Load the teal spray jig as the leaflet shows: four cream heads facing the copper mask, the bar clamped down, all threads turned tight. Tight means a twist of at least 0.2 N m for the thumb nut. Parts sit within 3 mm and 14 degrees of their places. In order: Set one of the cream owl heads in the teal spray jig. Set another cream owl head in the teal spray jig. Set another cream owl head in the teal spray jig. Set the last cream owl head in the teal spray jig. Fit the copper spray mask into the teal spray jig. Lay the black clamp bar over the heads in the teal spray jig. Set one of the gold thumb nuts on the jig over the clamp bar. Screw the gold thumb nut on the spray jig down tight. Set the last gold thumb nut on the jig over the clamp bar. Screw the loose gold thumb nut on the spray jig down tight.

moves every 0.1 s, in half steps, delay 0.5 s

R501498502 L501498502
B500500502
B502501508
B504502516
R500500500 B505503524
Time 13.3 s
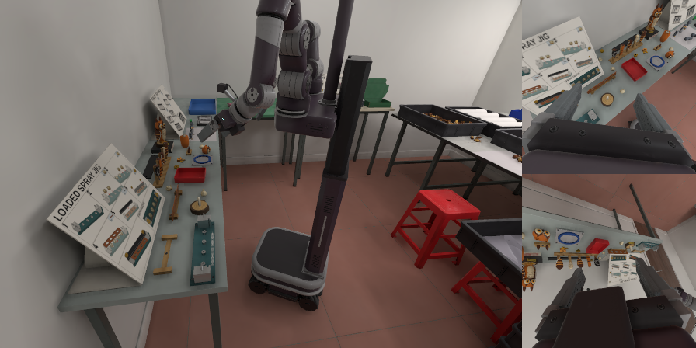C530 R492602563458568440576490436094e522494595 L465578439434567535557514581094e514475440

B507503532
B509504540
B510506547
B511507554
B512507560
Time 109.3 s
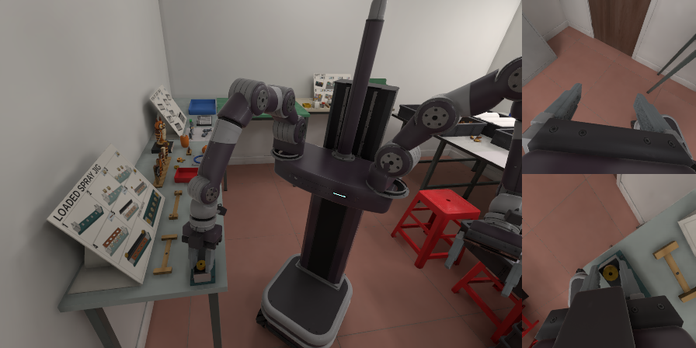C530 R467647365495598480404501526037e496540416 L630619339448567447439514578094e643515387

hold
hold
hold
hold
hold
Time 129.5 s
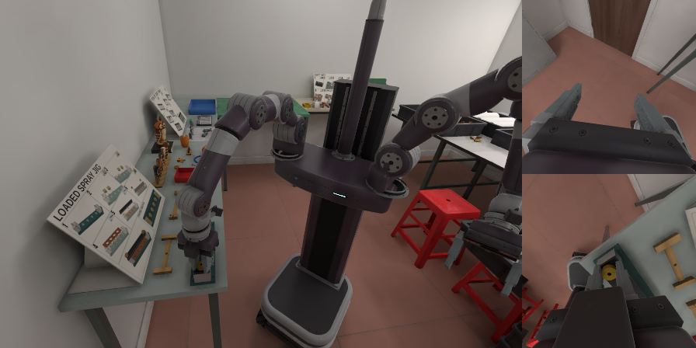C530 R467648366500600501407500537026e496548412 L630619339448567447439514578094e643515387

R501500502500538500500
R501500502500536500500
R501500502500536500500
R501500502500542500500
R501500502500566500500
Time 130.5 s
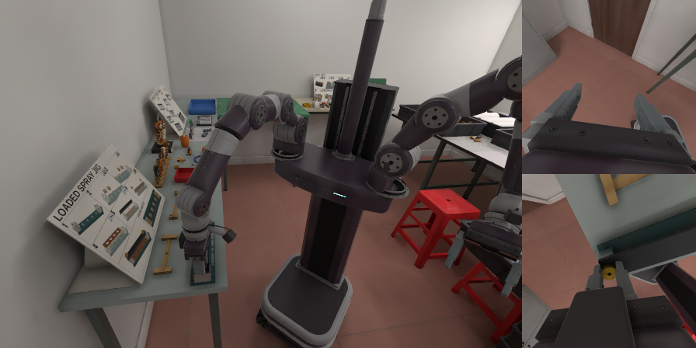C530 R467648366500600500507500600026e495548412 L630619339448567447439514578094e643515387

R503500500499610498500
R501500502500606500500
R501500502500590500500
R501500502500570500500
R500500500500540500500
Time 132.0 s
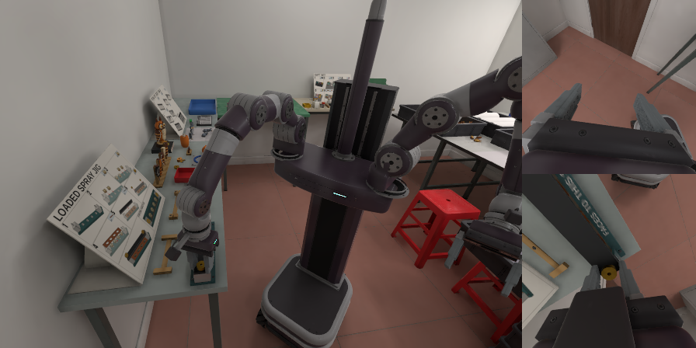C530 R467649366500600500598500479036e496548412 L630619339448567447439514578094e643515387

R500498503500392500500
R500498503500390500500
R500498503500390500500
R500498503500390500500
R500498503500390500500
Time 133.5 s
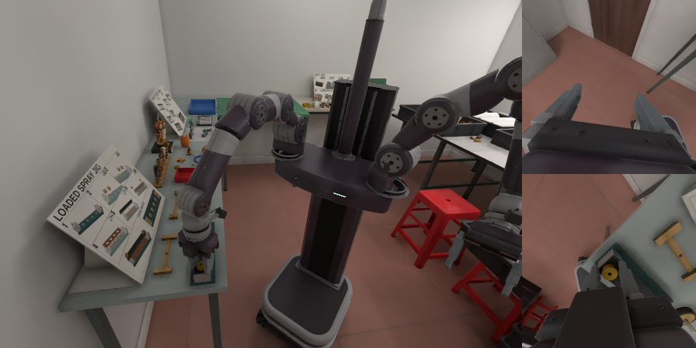C530 R467649366501600500405500532036e496548412 L630619339448567447439514578094e643515387

R498498501500390500500
R501498502500390500500
R501498502498390501500
R500500503498392501500
R500498503500392500500
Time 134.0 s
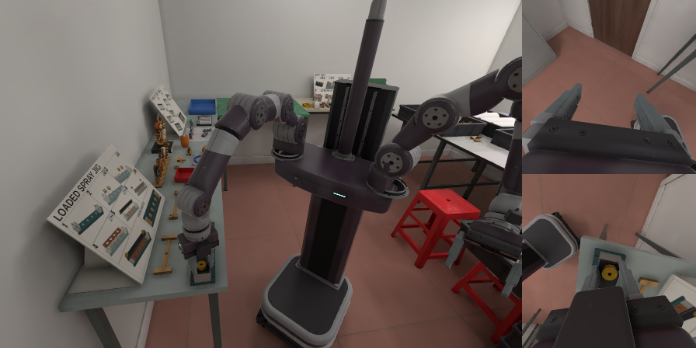C530 R467649366501600500424500436036e495548412 L630619339448567447439514578094e643515387

R500498503500394500500
R498498501498408501500
R500498503498434501464
R500498503500488500500
R500498503500542500500
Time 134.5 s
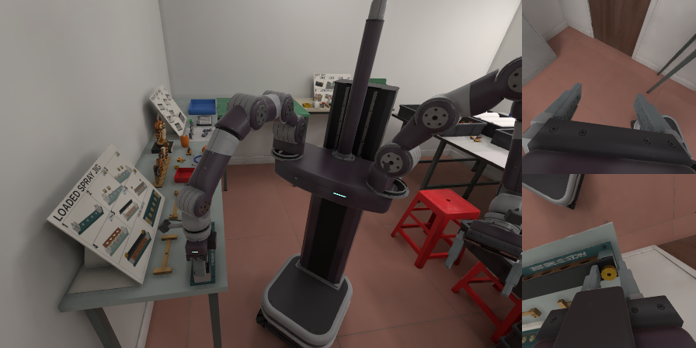C530 R467649366501600500516500401036e496548412 L630619339448567447439514578094e643515387

R501500502499580498500
R501500502499602498500
R501500502500610500500
R501500502500610500500
R501500502500610500500
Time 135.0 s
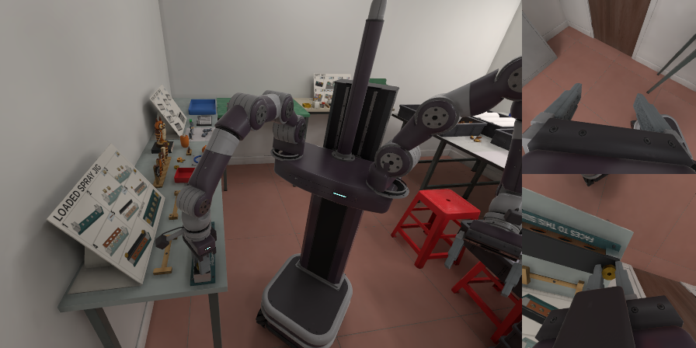C530 R467648366500600501561500421024e496548412 L630619339448567447439514578094e643515387

R501500502500610500500
R501500502499610498500
R501500502499608498500
R501500502500610500500
R501500502500610500500
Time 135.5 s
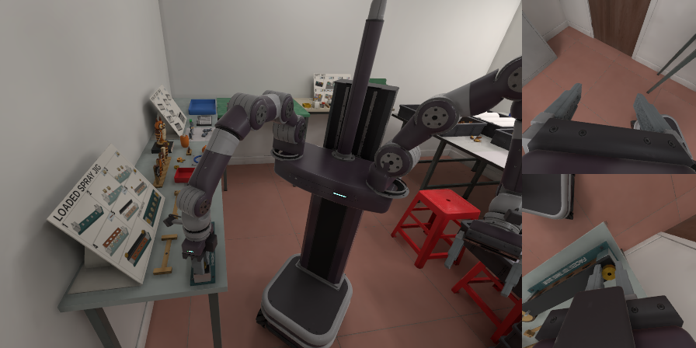C530 R467648366500600500471500404024e496548412 L630619339448567447439514578094e643515387

R501500502499610498500
R501500502499610498500
R501500502499610498500
R501500502499610498500
R501500502499610498500
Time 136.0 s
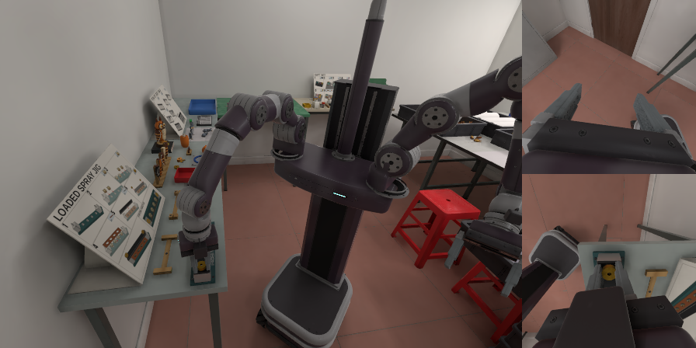C530 R467649366500600500406500466024e496548412 L630619339448567447439514578094e643515387

R501500502499608498500
R501500502499608498500
R501500502499610498500
R501500502499610498500
R501500502500610500500
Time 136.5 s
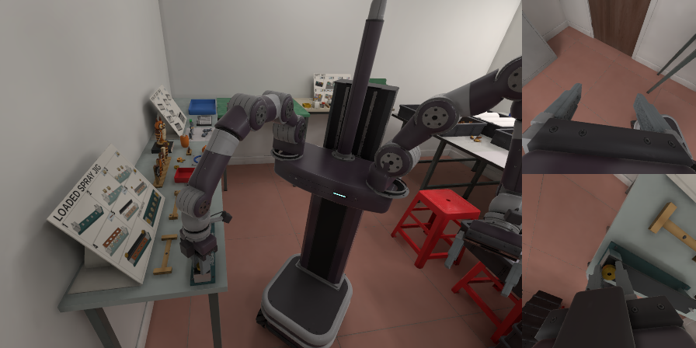C530 R467649366500600501430500571024e496548412 L630619339448567447439514578094e643515387

R501500502500610500500
R501500502498610501500
R501500502498610501500
R501500502499610498500
R501500502499610498500
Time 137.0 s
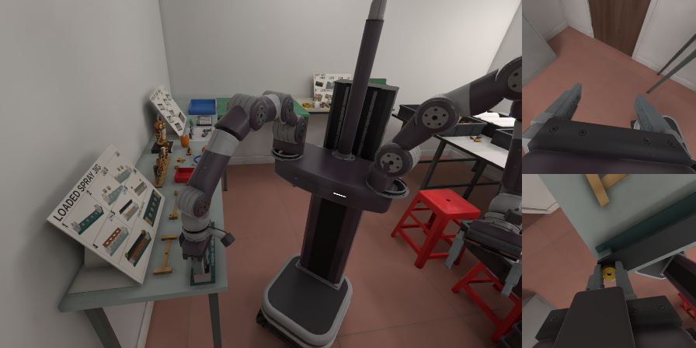C530 R467649366500600501525499597024e495548412 L630619339448567447439514578094e643515387

R501500502500606500500
R501500502500590500500
R501500502500570500500
R501500502500540500500
R501500502500514500500
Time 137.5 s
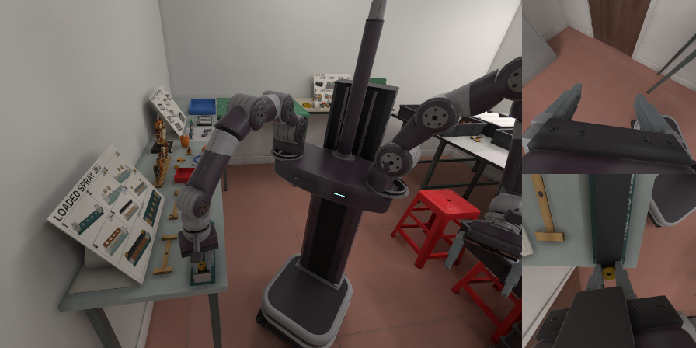C530 R467649366501600501596499528024e495548412 L630619339448567447439514578094e643515387

hold
hold
R501500502500472500511
R501500502500442500500
R500498500498418501500
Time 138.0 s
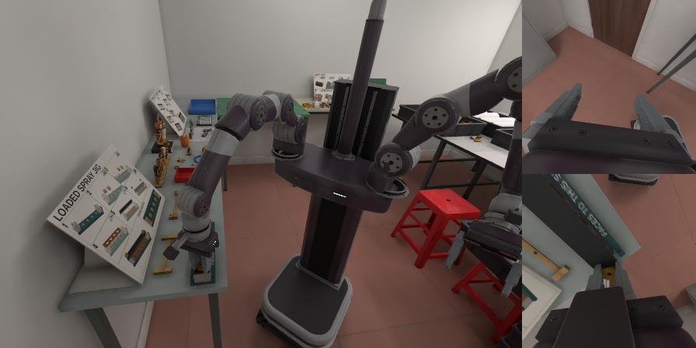C530 R467649366501600501594500467024e495548412 L630619339448567447439514578094e643515387

R498498501500402500500
R500500503500394500500
R500500503500392500500
R501498504500394500500
R500498503500394500500
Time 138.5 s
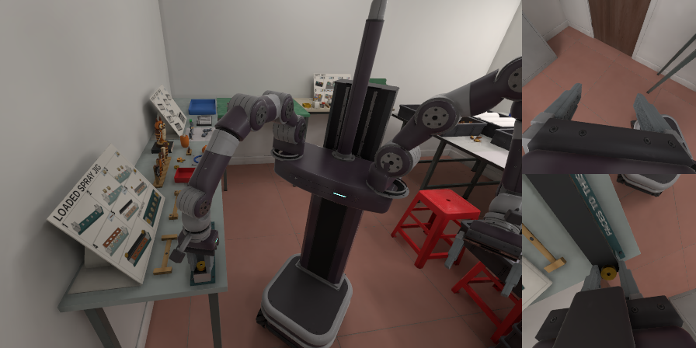C530 R467649366500600501600500493035e496548412 L630619339448567447439514578094e643515387

R498500501500394500500
R498500501500392500500
R500500503500392500500
R498500504500394500500
R498500504500394500500
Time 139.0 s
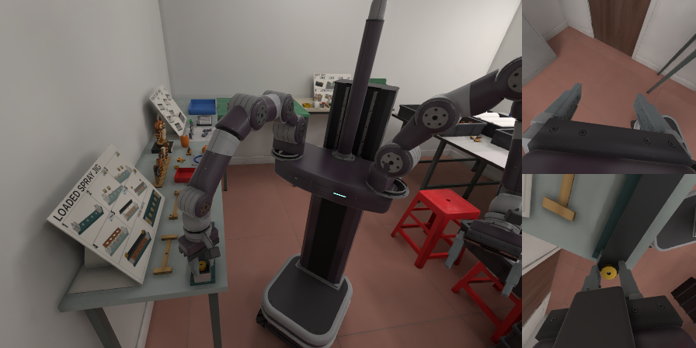C530 R467649366500600500560500580035e496548412 L630619339448567447439514578094e643515387

R500498503500392500500
R500498503500392500500
R500498503500394500500
R500500503500394500500
R500498503500394500500
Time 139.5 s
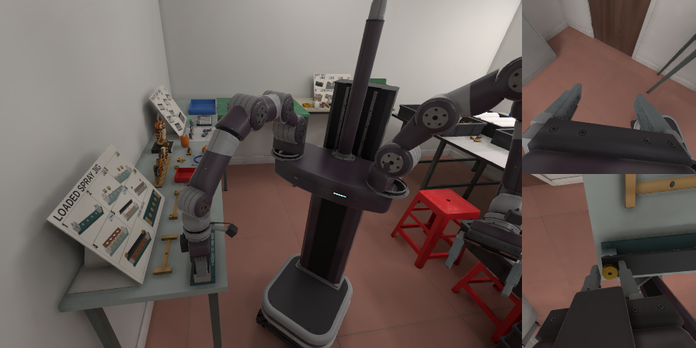C530 R467649366500600500465500594035e496548412 L630619339448567447439514578094e643515387

R498498501500394500500
R498498501500392500500
R500500503498392501500
R500500503498394501500
R500498503500394500500
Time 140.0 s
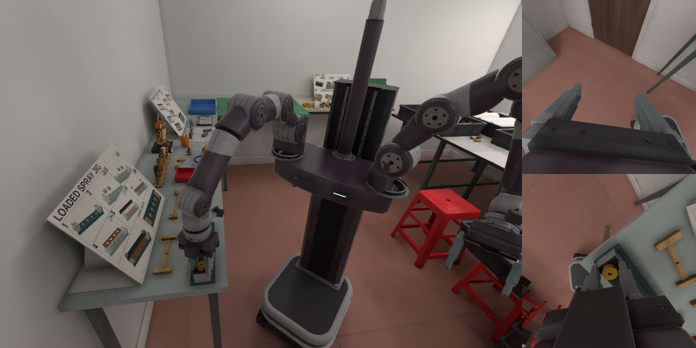C530 R467649366500600500402500521035e496548412 L630619339448567447439514578094e643515387

R500500503500396500500
R498498501500410500500
R500498503500436500465
R500498503500486500500
R500498503500534500500
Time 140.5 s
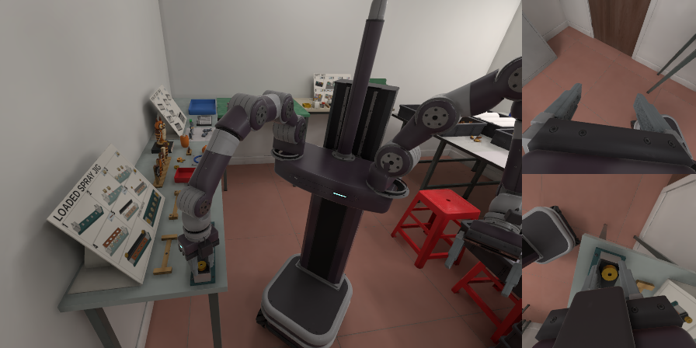C530 R467649366500600500430500428035e496548412 L630619339448567447439514578094e643515387

R500500503500570500500
R500500503500588500500
R500500503500594500500
R500500503500596500500
R500500503500596500500
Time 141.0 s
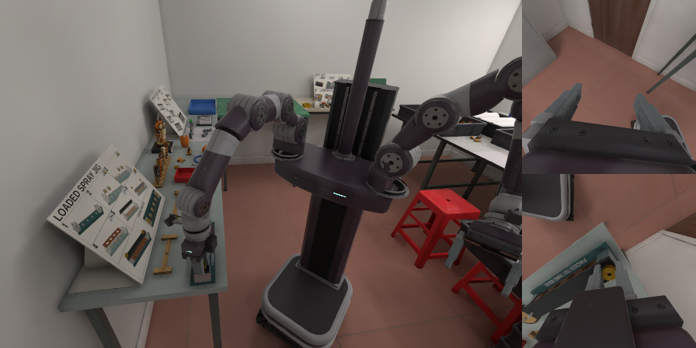C530 R467649366500600501473501404024e496548412 L630619339448567447439514578094e643515386

R501500502500594500500
R501500502500594500500
R501500502500596500500
R501500502500596500500
R501500502500594500500
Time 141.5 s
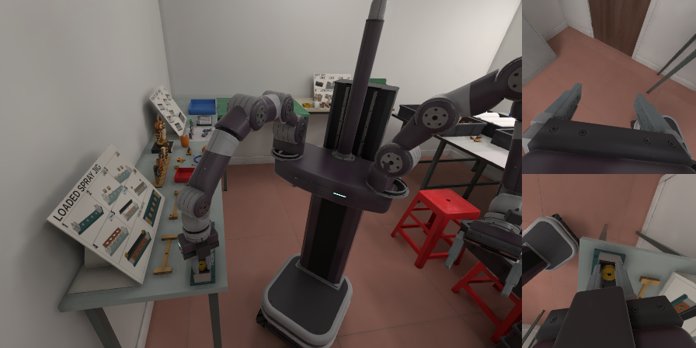C530 R467649366500600501411501455024e496548412 L630619339448567447439514578094e643515387

R503500503500586500500
R503500503500576500500
R503500503500554500500
R501500502500532500500
R501500502500520500500
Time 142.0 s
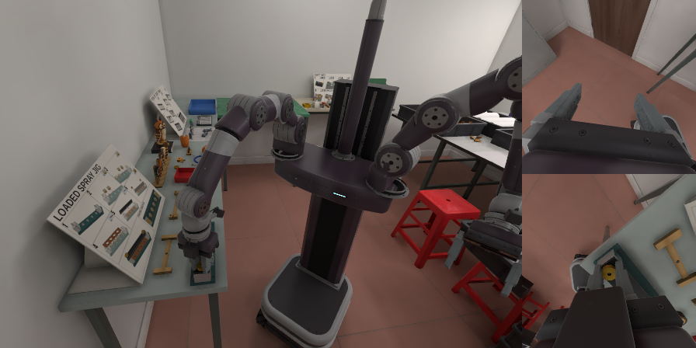C530 R467649366500600501409500541024e496548412 L630619339448567447439514578094e643515387

R501500502500518500500
R501500502500520500500
R501500502500520500500
R500498503500494500500
hold
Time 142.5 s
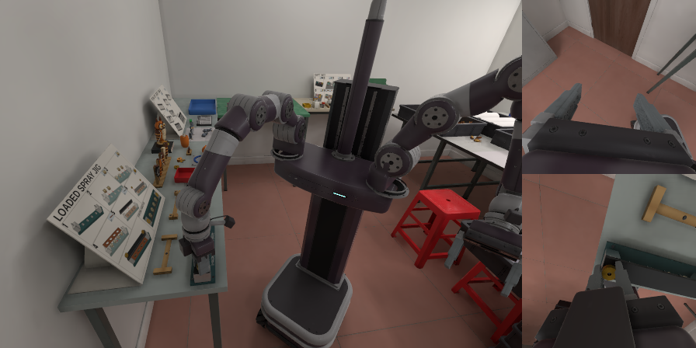C530 R467649366500600501442500581024e496548412 L630619339448567447439514578094e643515387

hold
hold
hold
R501498502500510500500
R501498502500520500500
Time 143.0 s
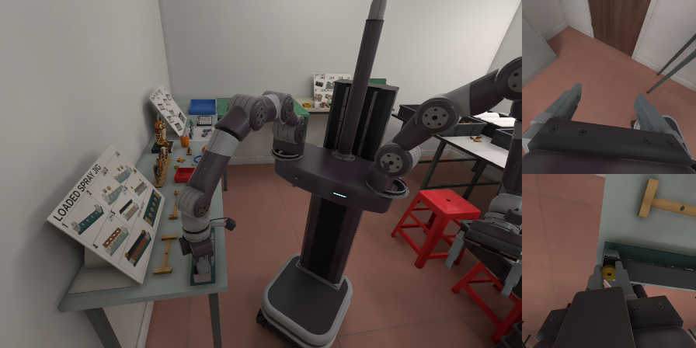C530 R467649366500600501448499585024e495549412 L630619339448567447439514578094e643515387

R501498502500522500500
R500498503500522500500
R500498503500524500500
R500498503500524500500
R501498502500524500500
R501498502500524500500
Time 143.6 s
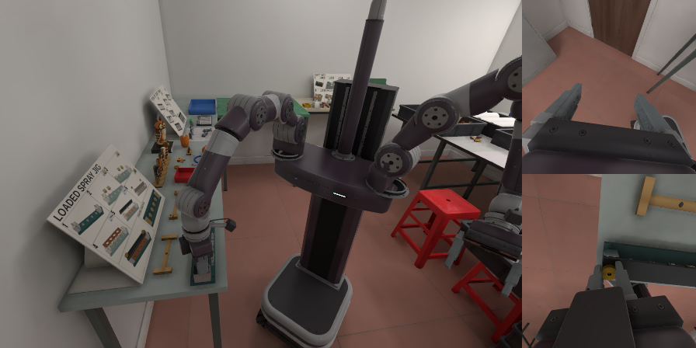C530 R467649366500600501455499589024e496549412 L630619339448567447439514578094e643515387

R501498502500518500500
R501498502500512500500
R501498502500510500500
R501498502500508500500
R501498502500508500500
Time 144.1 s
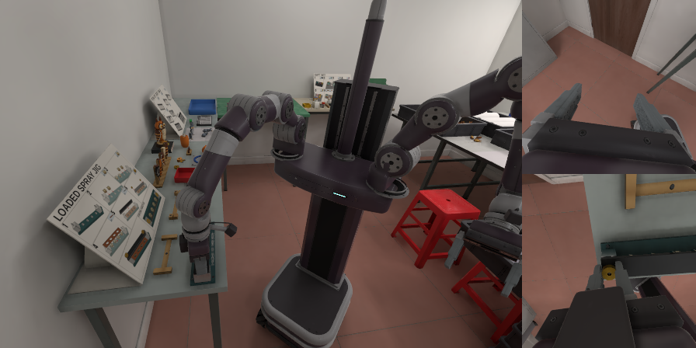C530 R467649366500600501475499597024e495549412 L630619339448567447439514578094e643515387

R501498502500508500500
R501498502500508500500
R501498502500508500500
R501498502500510500500
R501498502500510500500
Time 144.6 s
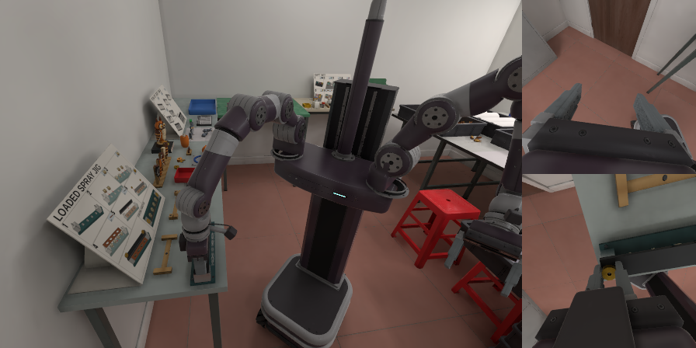C530 R467649366500600501485499599024e495549412 L630619339448567447439514578094e643515387

R501498502500508500500
R501498502500508500500
R501498502500508500500
R501498502500510500500
R501498502500510500500
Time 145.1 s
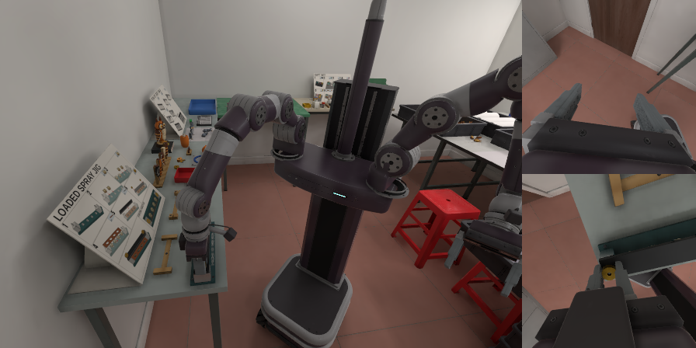C530 R467649366500600501492499600024e495549412 L630619339448567447439514578094e643515387

R501498502500508500500
R501498502500508500500
R501498502500510500500
R501498502500516500500
R500498503500500500500
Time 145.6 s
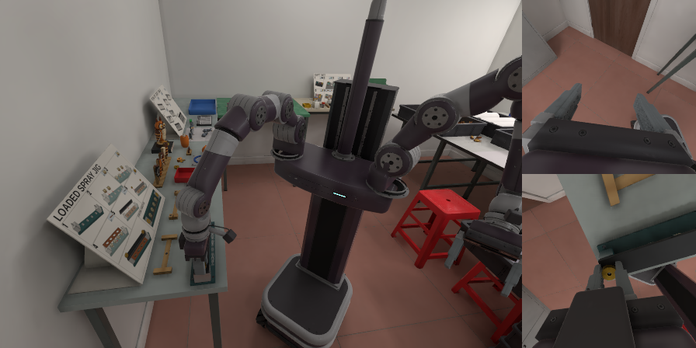C530 R467649366500600501500499600024e495549412 L630619339448567447439514578094e643515387

hold
hold
hold
hold
R500498503500498500512
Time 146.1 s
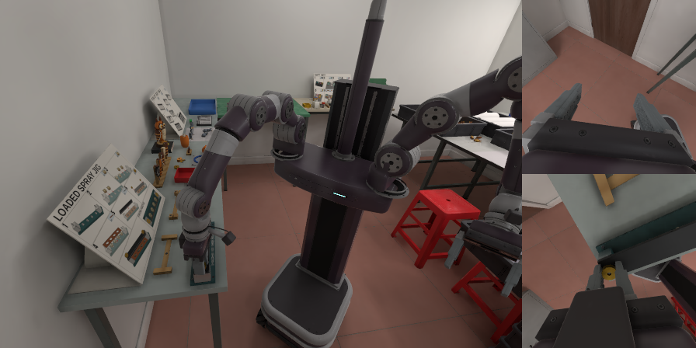C530 R467649366500600501507499600024e496549412 L630619339448567447439514578094e643515387

hold
hold
hold
R501474502498498501500
R500450500494498502500
R496436495476500515500
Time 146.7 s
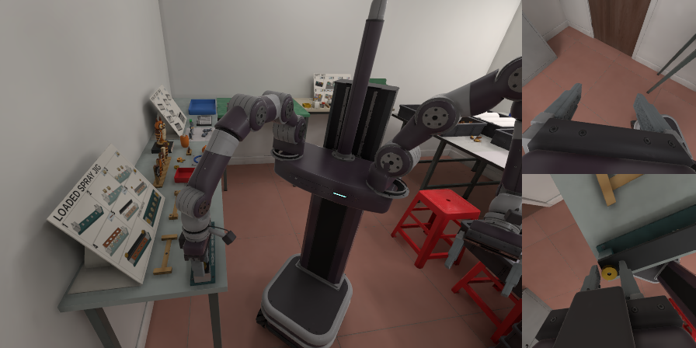C530 R467649366500600501504499600036e495549412 L630619339448567447439514578094e643515387

R492436494461500525500
R495448494461500525500
R496470495470500517500
R496488498484500508500
hold
hold
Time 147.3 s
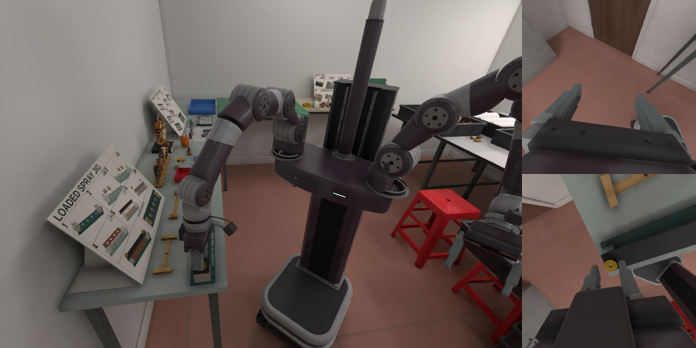C530 R467641365495600493503507600036e498540416 L630619339448567447439514578094e643515387

hold
B500499500
B502490500
B505476499
B507464498
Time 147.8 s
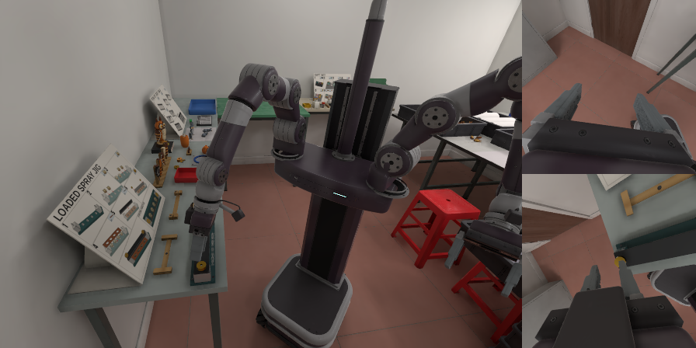C530 R466633364482594471501530595036e503531423 L630619339448567447439514578094e643515387

B507459498
R495500504 B507464498
B504478499
hold
hold
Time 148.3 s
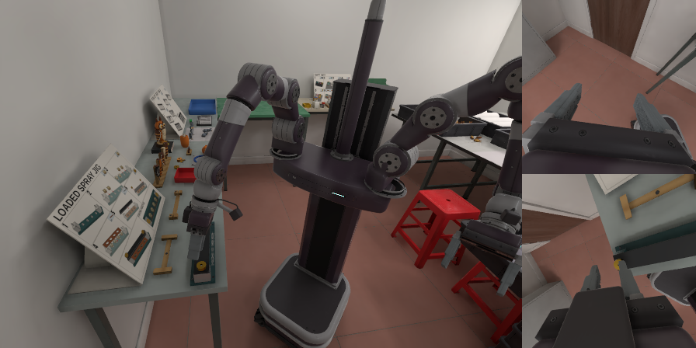C530 R463633365482594471500529596036e498531425 L627619340447567447439513578094e638515389

hold
hold
hold
hold
hold
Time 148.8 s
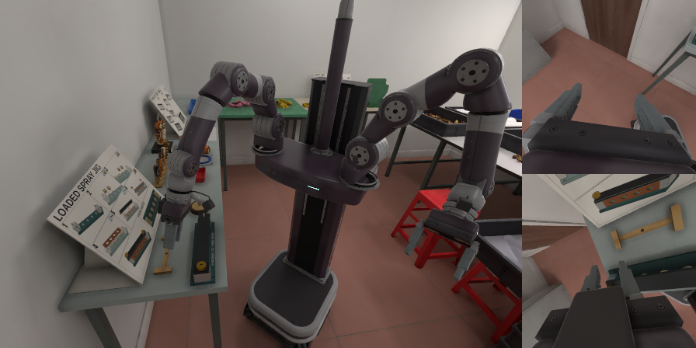C530 R446634373483594471501530595036e484531432 L610618347448567447440514578094e625516394

hold
hold
hold
R487498521497510497500
R476496543498520494500
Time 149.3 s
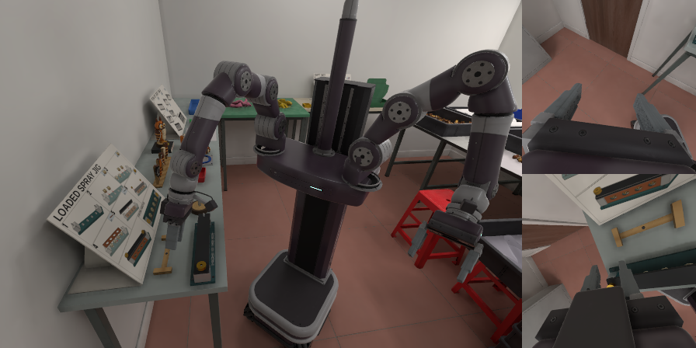C530 R447633373482594471501530596036e485531432 L611619347448567447440514578094e625515394

R461492569496532493500
R450490590495544491500
R443490607495554491500
R441490617496560493500
R440490622495564494500
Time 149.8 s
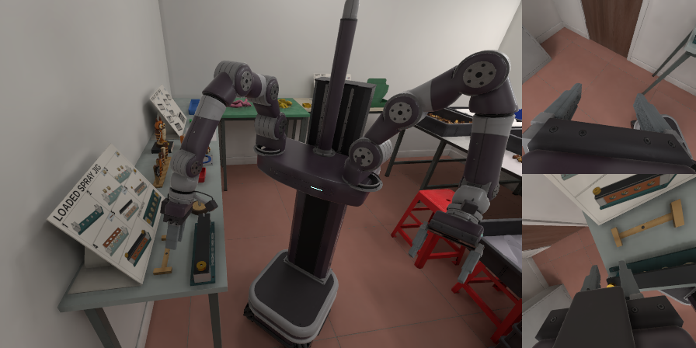C530 R447633374482594471504530595036e484531433 L612619346447567448440514578094e625515394

R444490627493568495500
R448492629493570495500
R451492629492570494503
R451494629492572494500
R454496632492574494500
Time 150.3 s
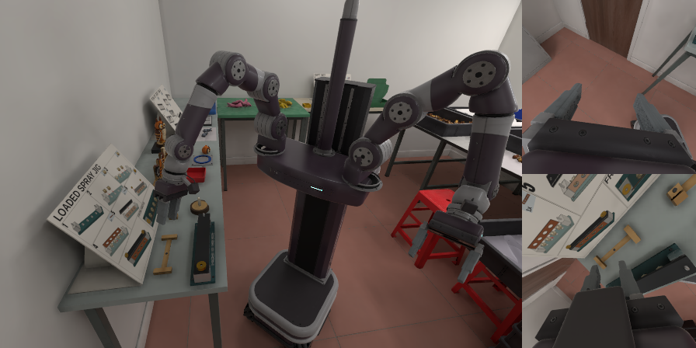C530 R434631398478594476545532583036e479525445 L612619347447567448440514578094e625515394

R456496632491574495500
R459496633489574496500
R460498634489574499500
R462500636489574499500
R466502635489572499500
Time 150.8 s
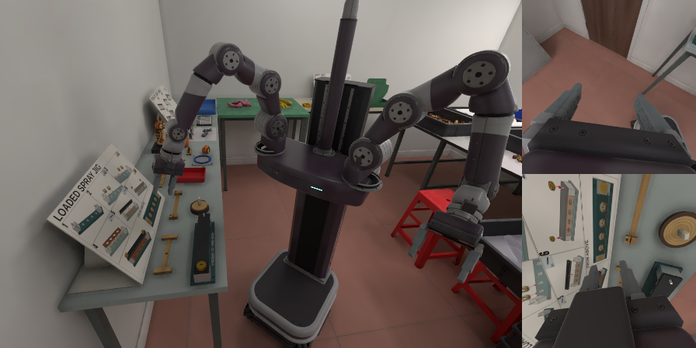C530 R420629431471594484587533536039e476521460 L612619347447567448440514578094e625515394

R468504633490572500500
R472506635491570495500
R477506636490568490500
R483508633489566483500
R488512632488564476500
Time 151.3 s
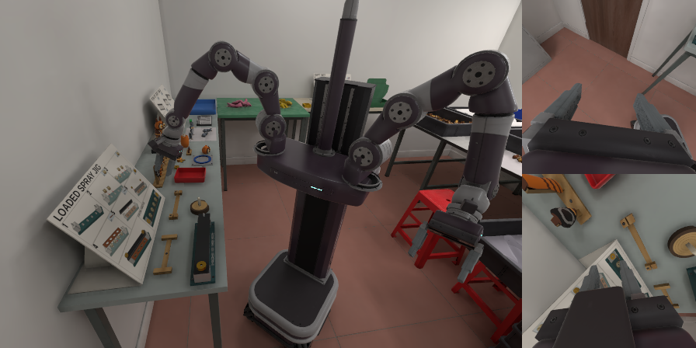C530 R409629466468595494591529469039e471521474 L612619347447567447440514578094e625515394

R492528629489560471500
R496548618491556471500
R499566589494542477500
R502574558497526484500
R501562530502514493500
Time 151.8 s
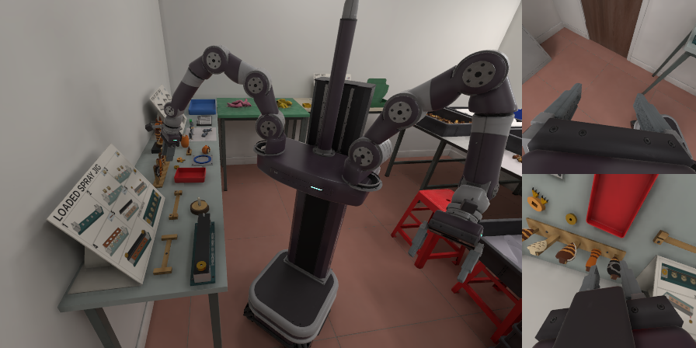C530 R402631501475597502555516418039e464526490 L612619347447567447440514578094e625515394

R502542512502506499500
R500520503
hold
hold
hold
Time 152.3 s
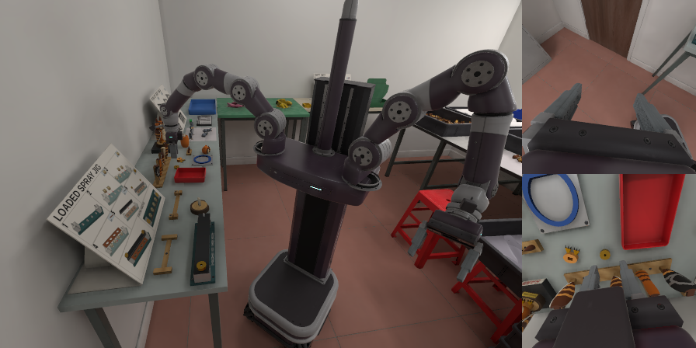C530 R401644527499600499517499402039e452545506 L612618347447567447440514578094e625515394

hold
R500500497
R502498496
R502498496
hold
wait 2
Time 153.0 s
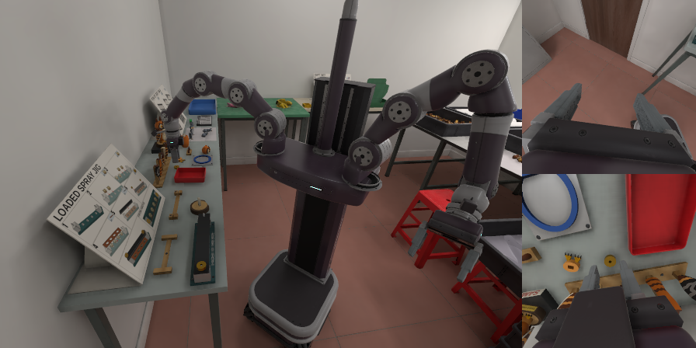C530 R401650529500600500515500401039e450549508 L612618347447567447440514578094e625515394

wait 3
R500512500
R497528500
R497538500
R497538500
R500532500503502500500
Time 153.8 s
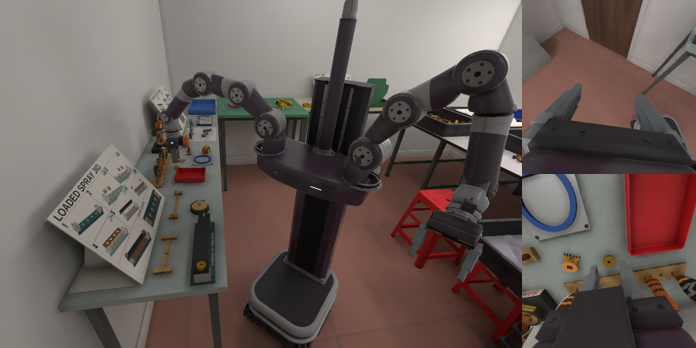C530 R401650528500600500515500401039e450549507 L612618347447567447440514578094e625515394

R502524499
R502512499
hold
hold
hold
